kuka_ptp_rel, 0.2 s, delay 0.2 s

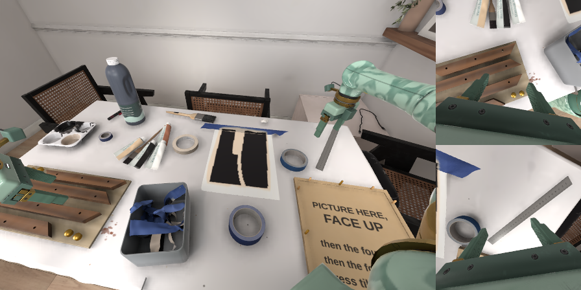R joints 79 79 -71 61 120 -100 16, 447 -662 843, 1 1 -100, -7 -100 -1, 92. L joints 64 33 -34 89 110 -120 7, 593 203 887, 14 -38 -91, -94 -35 0, 80. Torso joints 233. Base. Head -29 44. Camera 184 -41 1271, 63 -34 -69, -48 -88 0

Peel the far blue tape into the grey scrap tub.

R: PTP_REL {A1 -0.06, A2 -0.05, A3 0.02, A4 -0.28, A5 0.10, A6 0.08, A7 -0.28}
L: PTP_REL {A1 0.05, A2 -0.04, A3 -0.07, A4 0.04, A5 -0.02, A6 -0.02, A7 0.11}
SET_base({forward 5.4, left 1.8, turn_left 5.03})
